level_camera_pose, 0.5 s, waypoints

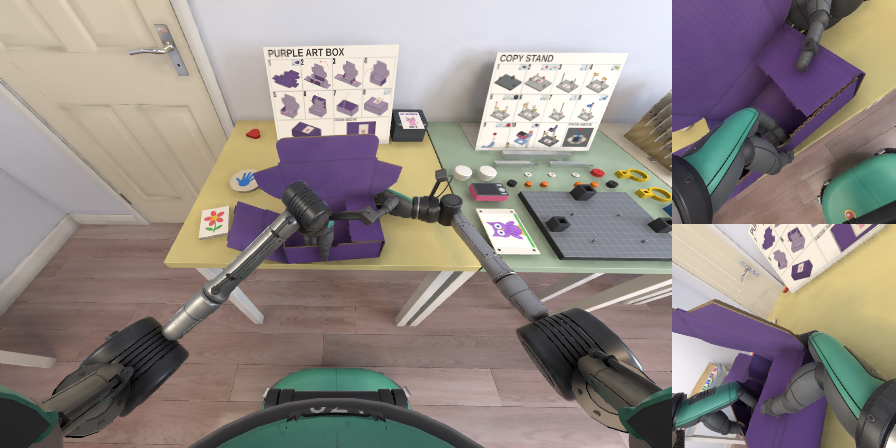R 59 450 395, -92 8 -38, -36 18 92, 88, tips 19 -5 124, 21 97 125, 5 99 125, -14 118 118, -35 118 91. L -26 488 280, -1 95 -31, -6 -31 -95, 3, tips 16 -37 124, 20 -56 124, 4 -54 125, -12 -51 120, -27 -55 109. Base. Head 0 45. Camera 1279, 0 80 61, 100 0 0
R515613349408508462464518592088t500500500i500500500m500500500r500500500l500500500 L493622320499595469494469405003t500500500i500500500m500500500r500500500l500500500 B500500500 E500500

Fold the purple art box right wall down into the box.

R515614349408509462464517592088t494500499m499498500r500499500 L493622320499595467494467406053t500526501i501470502m500472501r500470502l498470501 B499500500 E502500
